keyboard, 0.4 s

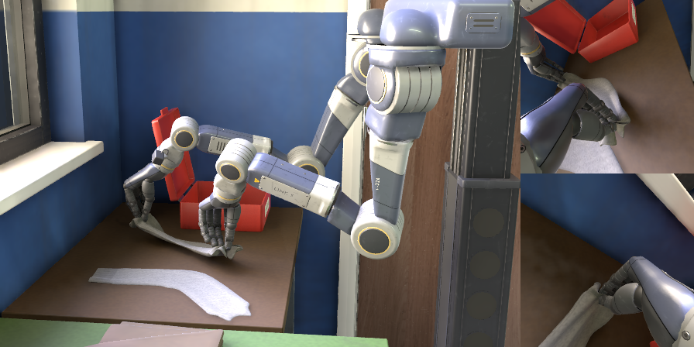R -290 496 1585, 0 100 0, -97 0 24, 0, tips 14 38 125, 20 51 126, 4 50 125, -12 47 122, -27 49 109. L -71 496 1401, 0 100 0, 35 0 -94, 0, tips 15 -37 125, 22 -51 126, 4 -50 125, -12 -47 122, -28 -49 109. Base. Camera 1362, 0 24 97, 100 0 0

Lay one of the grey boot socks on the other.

R> d2 r48 s44 q3 L> d10 r48 s33 q3
